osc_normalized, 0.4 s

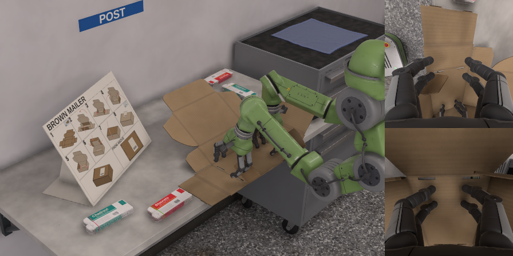R 559 -83 18, 0 0 -100, -100 0 0, 50, tips 18 -33 147, 18 33 147, -18 33 147, -18 -33 147. L 521 180 87, 34 0 -94, 94 0 34, 60, tips 19 38 147, 18 -38 146, -18 -38 147, -18 38 147. Base. Camera -488 1392 1161, 60 -62 -51, -72 -70 0

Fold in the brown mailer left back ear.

[-0.001, 0.000, 0.001, 0.000, 0.000, 0.000, 0.24, 0.000, 0.000, 0.000, 0.000, 0.000, 0.000, 0.000, 0.000, 0.000, 0.000, 0.000, 0.000, 0.379, 0.187, -0.033, 0.002, 0.296, -0.001, 0.05, 0.000, 0.000, 0.000, 0.000, 0.000, 0.000, 0.000, 0.000, 0.000, 0.000, 0.000, 0.000, 0.000, 0.000, 0.000]
